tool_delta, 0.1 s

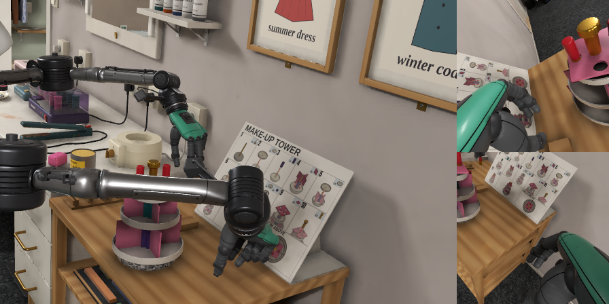R 54 480 834, -25 95 16, 54 0 84, 38, tips 15 21 124, 23 74 125, 6 73 125, -10 40 66, -21 39 60. L -59 499 1335, 0 100 -3, -73 2 68, 30, tips 15 -25 124, 23 -70 126, 6 -70 125, -10 -40 66, -21 -39 60. Base. Camera 1432, 4 32 95, 99 -11 0

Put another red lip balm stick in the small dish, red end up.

R500500500500500500501t500500500i500500500m500500500r500500500l500500500 L481535536499498485499t500500499i500499499m500500500r500500500l500500500 B500500500
